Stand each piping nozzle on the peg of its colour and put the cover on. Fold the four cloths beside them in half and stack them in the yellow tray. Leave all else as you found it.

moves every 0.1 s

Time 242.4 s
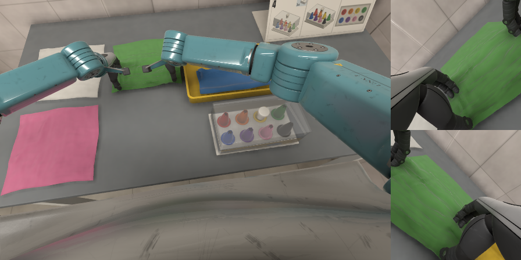C566 R474630367500600501481499598054t515512624i521581625m504581625e543565310 L427629358499600501519501402054t515488625i522418625m504418625e390563276 E491566

Rt500500501 L500505500
Rm501500500 L500506500
hold
Lt500500499
L500505499
hold
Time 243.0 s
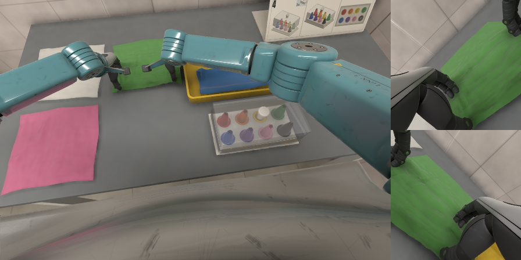C566 R474629367500600501481499598054t515512625i521581625m505581625e543565310 L427630358499600501519501402055t515488624i522419625m504419625e390563276 E491566

hold
Rt501503500i500497500m500497500 Lt500496500i499503500m500503500
Rt501504500i500495500m500495500 Lt500494501i500505500m500505500
hold
Rt501505500i500495500m500495500 Li500505500
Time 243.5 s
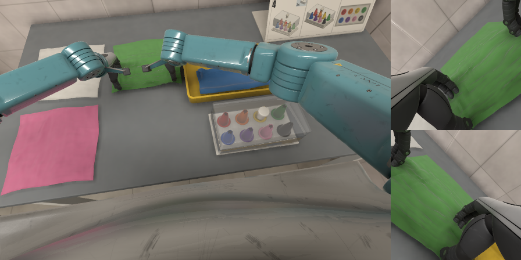C566 R474629367500600501481499598049t514513625i521577626m505578625e543565310 L427630358499600501519501402051t514488624i521422625m504421625e390563276 E491566

R501504501i500495500m500495500 Li500505500m500505500
Ri500495500 Li500505500m500505500
Rt501500500i500495500m500495500 Lt501500500i500505500m500505500
Ri500494500m500495500 L499504500i500506500m500505500
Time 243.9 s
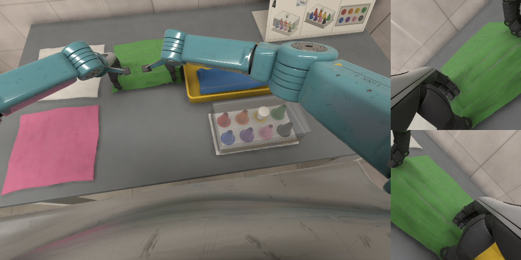C566 R474629367500600501481499598045t515513625i521573626m505573625e543565310 L427630358499600501519501402047t514487625i521426626m504424625e390563276 E491566

Ri500494500m500495500 Li500506500m500505500
R501505500i500494500m500495500 Li500506500m500505500
Ri500493500m500495500 L500505499i500507500m500505500
Ri500493500m500495500 Li500507500m500505500
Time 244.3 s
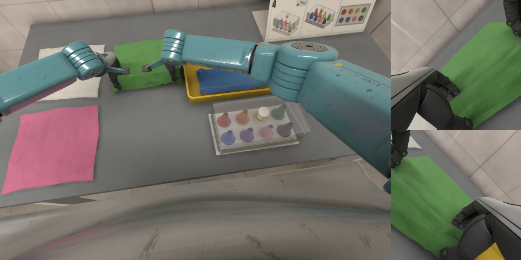C566 R474629367500600501481499598041t515512625i521568626m505568625e543565310 L427629358499600501519501402043t515489625i522431626m504430625e390563276 E491566

Ri500492499m500495500 Li500503499m500505500
R501505499i500497499m499495500 Lm500506500
Rm499495500 Lm500506500
Rm500495500 Lm500506500
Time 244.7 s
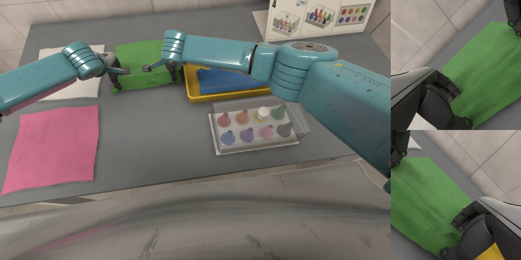C566 R474629367500600501481499598037t515512625i521564626m504563626e543565310 L427629358499600501519502402039t515488625i521433625m504435626e390563276 E491566

Rm500494500 L500505498t501491499i499504499m500503498
Rt500504500i500499500m500499500 Lt502478497i499512497m501507497
Rt501517498i500491498m500495498 Lt503466492i499519493m501511495
Rt502530494i499483494m501491496 Lt503465490i499519493m501510496
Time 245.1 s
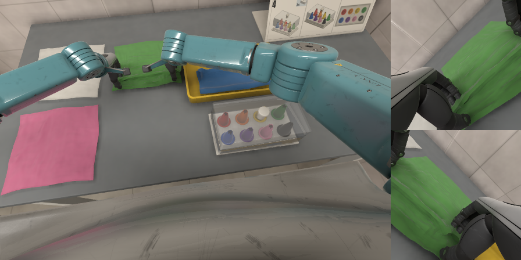C566 R474629368500600502481498598035t515512625i521563626m504561626e543565310 L427630358499600501519501402025t515481624i521441624m504440624e390563276 E491566

Rt503538490i499479491m501488494 Lt503474491i499514495m500509497
Rt503533490i499484493m501489496 Li500510497m500508498
R500503501t502520493i499488496m500492498 L499504500t501483494i500511496m500506499
Rt502520493m500492498 Lt501481493i500512496m500507499
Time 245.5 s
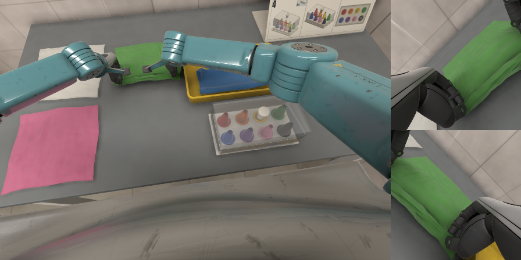C566 R474630367500600501481499598002t516534621i520550621m505552622e543565310 L427630358499600501519501402000t517464621i521450621m505449622e390563276 E491566

R501504500t503521492i500486495m500491497 Lt501480492i499514495m500508498
R501505500t503524491i502485494m500490496 Lt501479492m500508498
Rt503525490i501484493m500489496 Lt502476491i499516494m501509497
Rt503526490i498483493m501488496 L500505499t503475490i501516493m501509497
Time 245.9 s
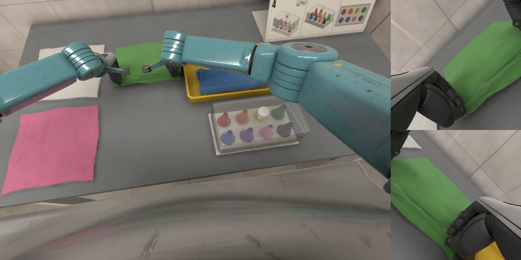C566 R474630367500600502481498598000t516533623i521547623m503549624e543565310 L427629358500600501519501402000t516465622i518452623m504452623e390563276 E491566

Rt503527489i498482492 L500505499t503474489i501517492m501509496
Rt503529488i498481491m503488495 Lt502472488i500517492m500510495
Rt503531488 L501505499m499510495
R501506498i497482490 Li499517492
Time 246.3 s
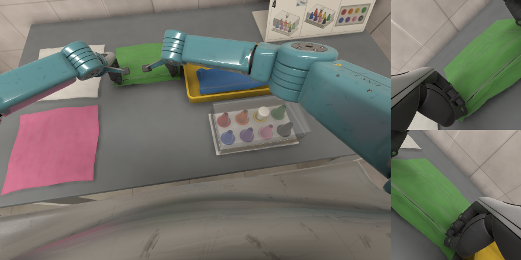C566 R474629368500600502481498598000t516532623i521545624m504546625e543565310 L427629358499600501519501402000t517467623i520453623m504453624e390563276 E491566

Rt503532487i497481490 Lt502470487i499518491m502509496
Lt502469487i499518491
Rt502532486 Li498518491
Rt502533486 Lt502468486
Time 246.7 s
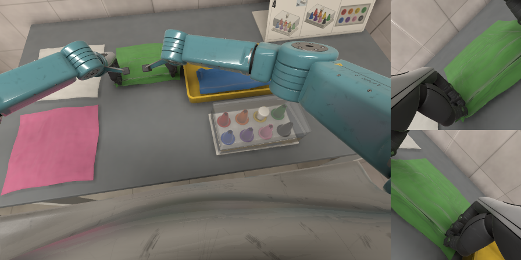C566 R474629368500600502481498598000t517532624i521545624m505546625e543565310 L427629358499600501519501402000t517468624i520455624m505456624e390563276 E491566

Lt502467486i498518490
Lt502466486i497518490
hold
Lt502466485
L501505499
R501504499 L501503499
R501501499 L501499499
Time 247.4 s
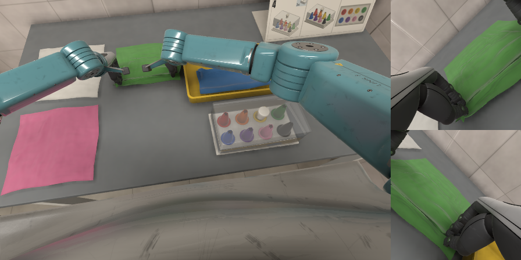C566 R474629367500600501481499598000t517532624i521545624m505546625e543565310 L427629358499600501519501402000t518467624i521455624m505456624e390563276 E491566

R501496499 L501494499
R501490499 L500489500
R500486499 L500486500501500500500t501466485
R500485500 L501485500
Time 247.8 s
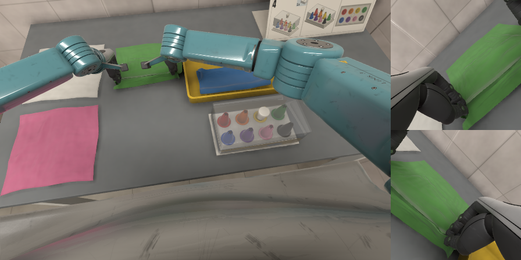C566 R475626367500600501481499598000t516533624i521546624m505545625e545564311 L427626358499600501519501402000t518467624i521454624m505458623e389562275 E491566

R500485500 L500485500
R501485500501500500500 L500485500
R501486499 L500486499
R500486499 L501486499m500502499
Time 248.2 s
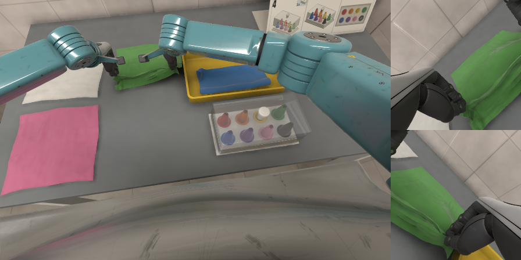C566 R475620367500600502481498598000t516533624i521546624m505545625e547561312 L428619357500600502519502402000t516460623i522454624m505461621e387559275 E491566

R500487500t503532486 L501487500
R500492500 L500491500t503476489i497517491m500499500
R500497500 L500497500i497515492m500498500
R500500500 L500500500501501500500t503475488m500498499
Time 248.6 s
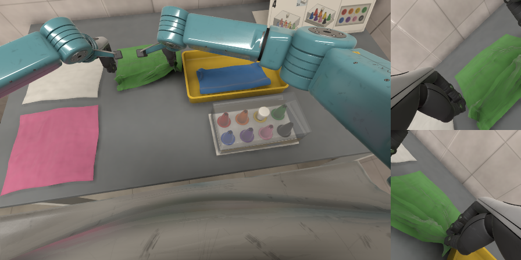C566 R475615366500600502481498598000t516534624i521546624m505544624e547560313 L428615357500600502519502402000t516460623i521453625m505460621e386558275 E491566

Lt503474487i498517490m500500499
L500501500500500500500t502481491i498513493m499498500
R500500500 L500500500t501490495i499508496m499496502
Lt500494496i501506497m499494503
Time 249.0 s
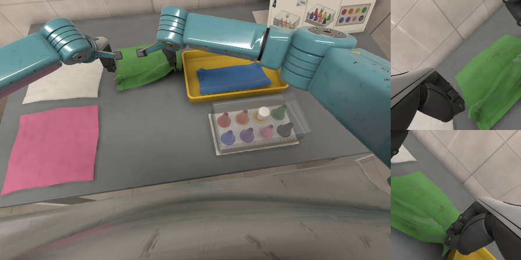C566 R475615366500600502481498598000t516534624i521546624m505544624e547560313 L428615357499600502519502402000t515458622i519450625m505458621e386558275 E491566

L501500500t499504499i502496500m499486504
L502501501500499500500t498520502i501482502m498478505
L503502501500498500500t499527502i501471502m498472504
L503502501499497500500i500475501m500481501
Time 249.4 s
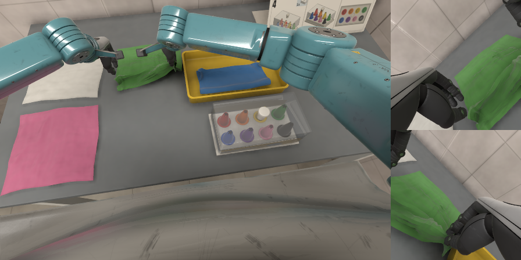C566 R475615366500600502481498598000t516534624i521546624m505544624e547560313 L428615358499600502520502402023t514474624i522435627m503436626e387558276 E491566

L503502501499497500500m501485499
L502502501500497500500t500504500
L503503501500498500500
L503504501500498500500
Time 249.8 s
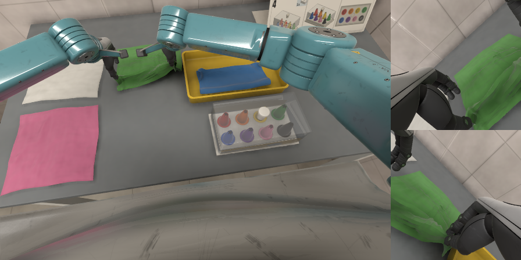C566 R475615366500600502481498598000t516534624i521546624m505544624e547560313 L430616358500600501524501403050t514486624i522421626m503422625e389559277 E491566

L503505501i500500499
L503505500500499500500t500499500
L503506500i499501499m501500500
L502507500t501499501
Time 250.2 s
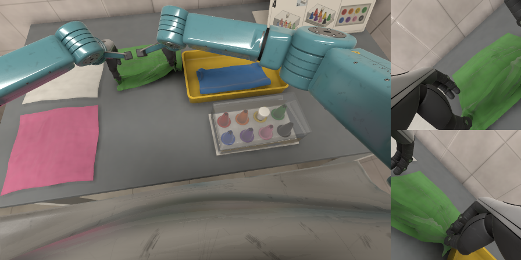C566 R475615366500600502481498598000t516534624i521546624m505544624e547560313 L431618358500600501526501403049t515485624i522421625m504421625e390560278 E491566

L502507501
L502507501
L501508500
L500508500
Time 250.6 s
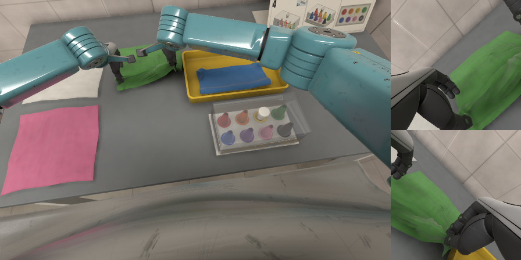C566 R475615366500600502481498598000t516534624i521546624m505544624e547560313 L432621358500600501526501403048t515485625i521422625m504421625e391562278 E491566

L500507500
L501507500
L501507500
L500507500
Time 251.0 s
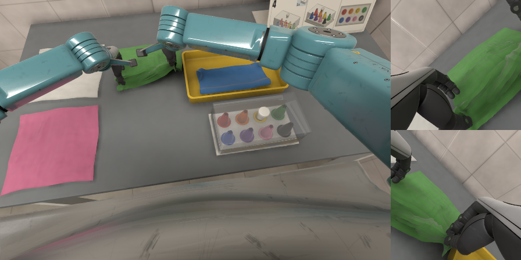C566 R475615366500600502481498598000t516534624i521546624m505544624e547560313 L432624358500600501526501403048t515485625i521422625m504421625e392563278 E491566

L500507500
L500506500
L500504500
L500503500
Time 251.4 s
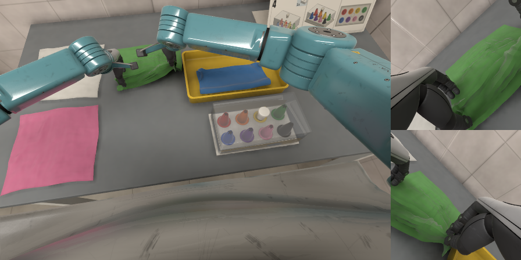C566 R475615366500600502481498598000t516534624i521546624m505544624e547560313 L432627358500600501526501403048t515485625i521422625m504421625e393564277 E491566

hold
hold
hold
L499501500t500496499i500504500m500503500
L499502501t500495499i500505500m500504500
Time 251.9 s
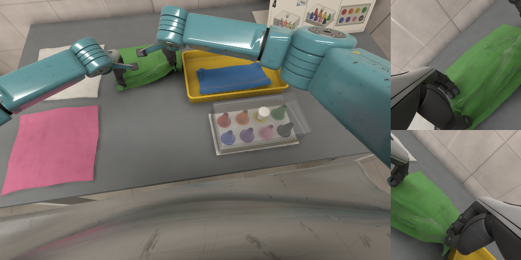C566 R475615366500600502481498598000t516534624i521546624m505544624e547560313 L431627358500600501526501403045t515483624i521423625m504423625e393565277 E491566

L499504502m500504500
L500504502t500496500i500504500m500504500
Li500504500m500504500
Lt500497500i500504500m500504500
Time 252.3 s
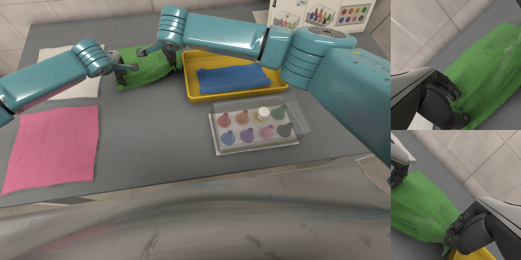C566 R475615366500600502481498598000t516534624i521546624m505544624e547560313 L431629359500600501526501403036t516479624i521428625m505427625e394565277 E491566

Lt500497500i500504500m500504500
Lt500497500i500504500m500504500
Lt500497500i500504500m500504500
Lt499497500i500504500m500504500
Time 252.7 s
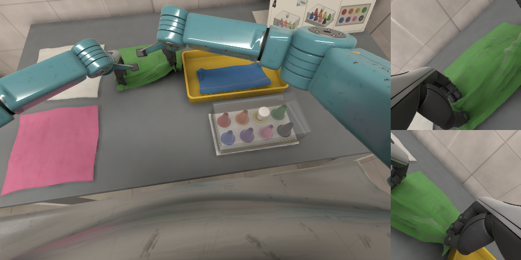C566 R475615366500600502481498598000t516534624i521546624m505544624e547560313 L431629359500600501526501403027t516475624i521434625m505433625e394565277 E491566

Lt499497500i500504500m500504500
Lt500497500i500504500m500504500
Lt500496500i500504500m500504500
Lt500496500i500504500m500504500
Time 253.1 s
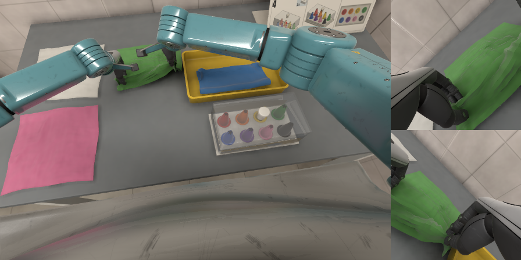C566 R475615366500600502481498598000t516534624i521546624m505544624e547560313 L431629359500600501526501403020t515472624i521438625m505437625e394565277 E491566

Lt500496500i500504500m500504500
Lt500496500i500504500m500504500
Lt500496500i500504500m500504500
Lt500496500i500504500m500504500
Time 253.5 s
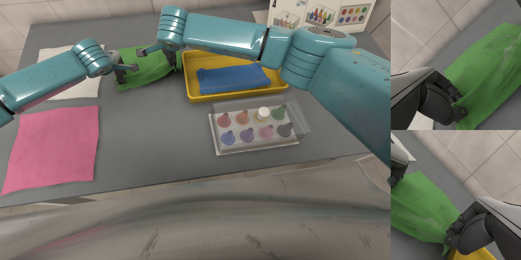C566 R475615366500600502481498598000t516534624i521546624m505544624e547560313 L431629359500600501526501403009t515467624i521443625m505442625e394565277 E491566

Lt500496500i500505500m499504500
Lt500496500i500505500m499504500
Lt500496500i500505500m500505500
Lt500496500i500505499m500505500
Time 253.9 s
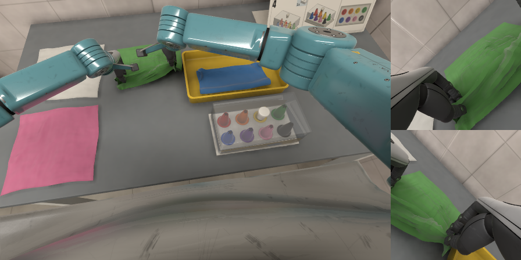C566 R475615366500600502481498598000t516534624i521546624m505544624e547560313 L431629359500600501526501403001t515464624i521447626m504447625e394565277 E491566

Lt500495500i500506499m500505500
Lt500494500m500505500
Lt500496500i500504499m500502500
Lt501485495i499511496m501505498
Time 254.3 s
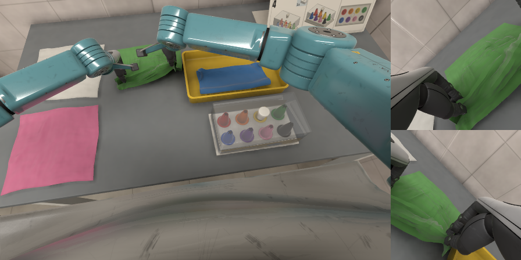C566 R475615367500600502481498598000t516534624i521546624m505544624e547560313 L431628359500600501526502403000t515463626i521449626m504451626e394565278 E491566

R500499500 L500500500t502472488i498519492m501509495
R500497500 L499497500t504464482i497524488m501512493
R500495500501501500500 L499492500500501500500
R500493500501502500500 L499488500500502500500
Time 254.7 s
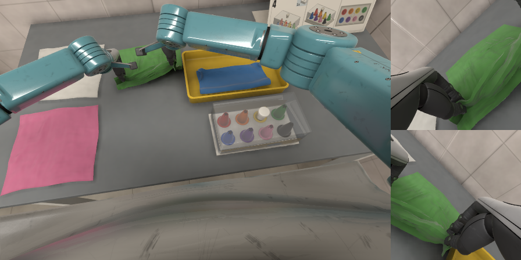C566 R475614366500600503482497598000t516534624i521546624m505544624e547560313 L431626359499600501525501403000t516462625i521450626m505452625e393564277 E491566

R500492499 L500485500500503500500
R500492499 L500485500501503500500e493490500
R500492499500501500500 L499485500501502500500
R500491499 L499485499500502500500
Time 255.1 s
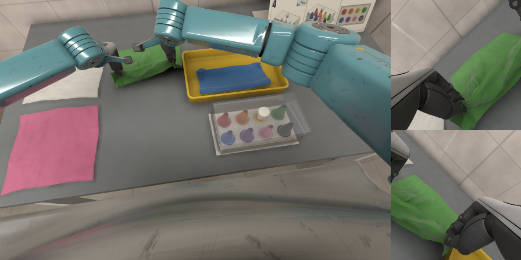C566 R475611366500600503483497599000t516534624i521546624m505544624e548558313 L431621359499600502522502402000t516462625i521450626m505452625e390561277 E491566

R500491499 L499485499500503500500
R500492500 L499485500
R500492499501501500500 L499485500500502500500
R500492499 L500485500500502500500
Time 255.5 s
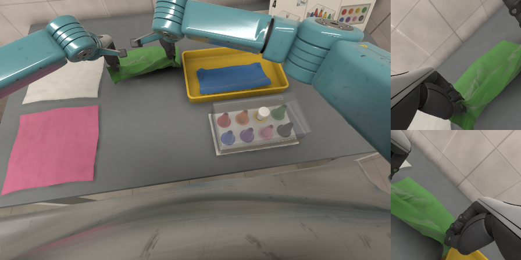C566 R475606366500600504484496599000t516534624i522546624m505544624e548557314 L430613359499600502518503402000t516462625i521450626m505452625e388558277 E491566

R500491499 L500485499501502500500
R500491499 L499485500
R500492499500501500500 L499485500500501500500
R500492499 L500485500
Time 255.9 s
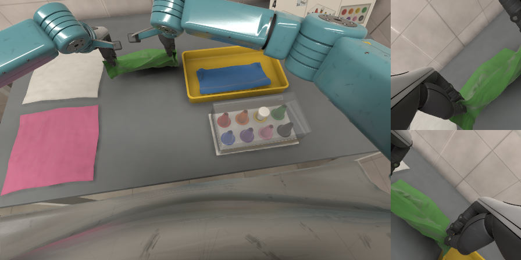C566 R475603365500600504485496599000t516534624i522546624m505544624e548556314 L430607359499600503516503401000t516462625i521450626m505452625e387556277 E491566

R500491499 L500485499500501500500
R500491499 L500485499
R500492499 L501486500500501500500
R500493499 L500487500
